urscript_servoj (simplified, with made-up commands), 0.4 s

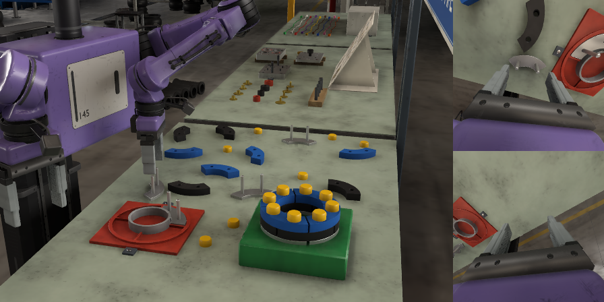R joints 118 99 83 125 44 141 -18, 350 -421 181, 0 0 -100, -16 -99 0, 76. L joints 116 23 74 137 79 82 108, 254 26 80, 1 0 -100, 40 -92 0, 77. Torso joints 721. Base. Camera 1011 -991 595, -45 82 -36, 88 48 0
right: servoj([2.0594, 1.7352, 1.4455, 2.1736, 0.7645, 2.4542, -0.3184])
right: rq_move(49)
left: servoj([2.0225, 0.4098, 1.2858, 2.3961, 1.3756, 1.4355, 1.8838])
left: rq_move(47)
set_torso([0.721])
set_base([0.000, 0.000, 0.0000])

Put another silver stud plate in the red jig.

right: servoj([2.0590, 1.7346, 1.4450, 2.1727, 0.7645, 2.4536, -0.3182])
left: servoj([1.9760, 0.3990, 1.2181, 2.3982, 1.3043, 1.3842, 1.9305])
